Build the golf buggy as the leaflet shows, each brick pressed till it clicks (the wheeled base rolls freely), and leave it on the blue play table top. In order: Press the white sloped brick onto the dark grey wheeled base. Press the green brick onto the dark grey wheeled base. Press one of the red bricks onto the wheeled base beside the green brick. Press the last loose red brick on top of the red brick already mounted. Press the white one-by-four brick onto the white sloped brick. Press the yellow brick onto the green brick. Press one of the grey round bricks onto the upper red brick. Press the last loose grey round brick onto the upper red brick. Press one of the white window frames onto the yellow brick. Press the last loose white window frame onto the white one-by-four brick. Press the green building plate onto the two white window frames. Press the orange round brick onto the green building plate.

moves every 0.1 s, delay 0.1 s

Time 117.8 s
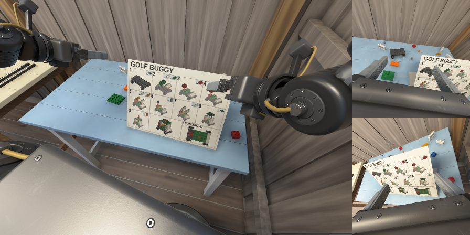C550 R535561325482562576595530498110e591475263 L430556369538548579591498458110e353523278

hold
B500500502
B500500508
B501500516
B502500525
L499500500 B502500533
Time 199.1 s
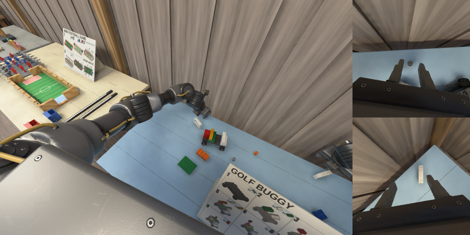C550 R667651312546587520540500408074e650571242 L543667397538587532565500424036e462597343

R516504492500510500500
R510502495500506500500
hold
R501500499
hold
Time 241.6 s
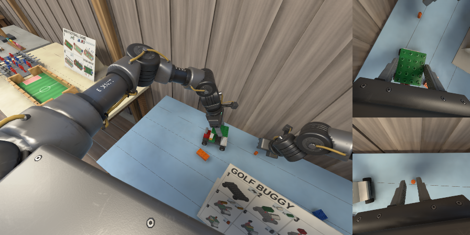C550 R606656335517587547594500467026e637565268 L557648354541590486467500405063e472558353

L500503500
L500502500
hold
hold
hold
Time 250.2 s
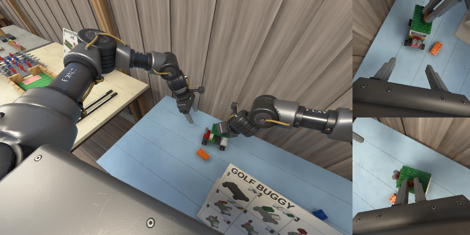C550 R554645354491587549598500518014e611560292 L522639369541590486467500406074e440550358

hold
hold
hold
R500504500
R500506500
R500506500
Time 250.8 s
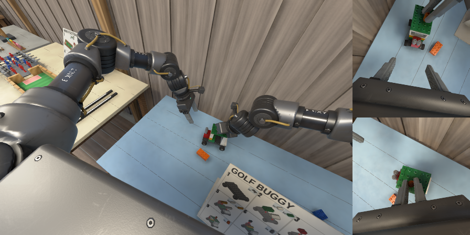C550 R554645354491587549598500518014e611560293 L522639369541590486467500406074e440550359

hold
R501503500
R501502500
hold
R500501500
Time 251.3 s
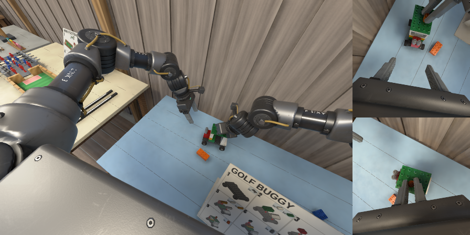C550 R554645354491587549598500518014e611560293 L522639369541590486467500406074e440550359

hold
hold
hold
R500501500500500500514
R500501500500500500511
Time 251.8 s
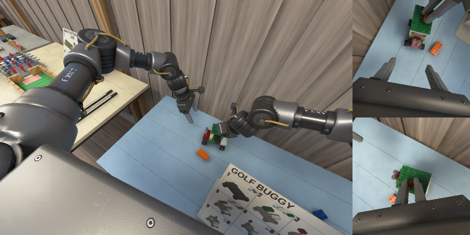C550 R554645354491587549598500518014e611560292 L522639369541590486467500406074e440550359

hold
R500501500
hold
hold
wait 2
R500489500500500500540
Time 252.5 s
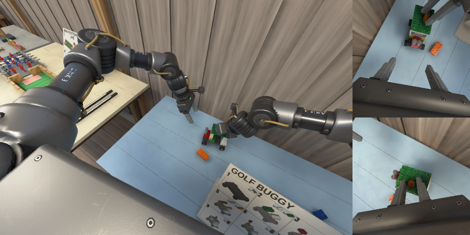C550 R554646354491587549598500518025e611560292 L522639369541590486467500406074e440550358

R501476498500500500540
R506463488500500500540
R512457476500500500540
R518460464500500500527
R522466457e528470479
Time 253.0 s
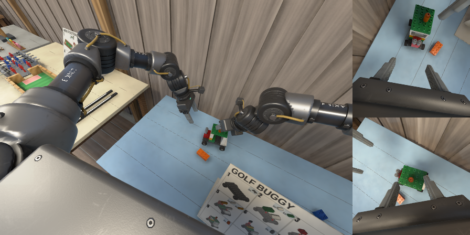C550 R556633349491587549598500518067e616552290 L522639369541590486467500406074e440550358

R524476451e529475475
R525484450
R522493454
R518500462
R512504475
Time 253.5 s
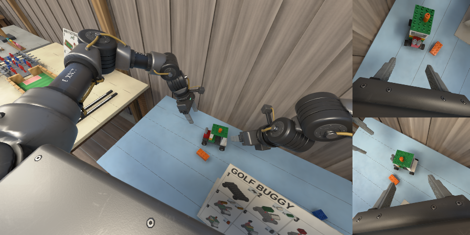C550 R568622327491586549598500518079e630542277 L522640369541590486467500406074e440551358

R508505485
R503503493
hold
R500500499
hold
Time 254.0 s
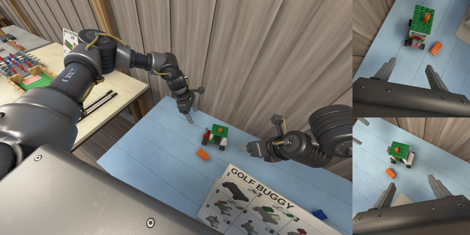C550 R571624319490587549598500518079e635543273 L522640369541590486467500406074e440551358

hold
hold
hold
hold
hold
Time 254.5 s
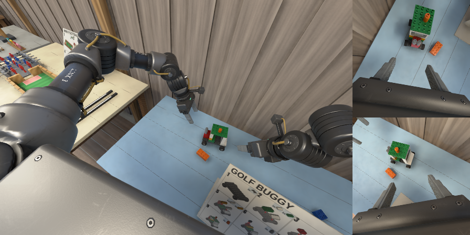C550 R571624319491587549598500518079e635543273 L522640369541590486467500406074e440551358

hold
hold
hold
hold
hold
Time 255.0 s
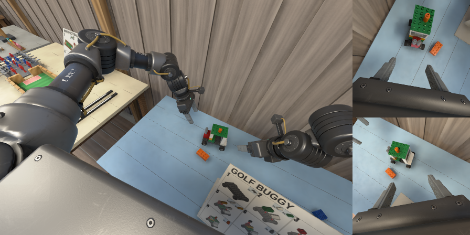C550 R571624319491587549598500518079e635543273 L522640369541590486467500406074e440551358

done
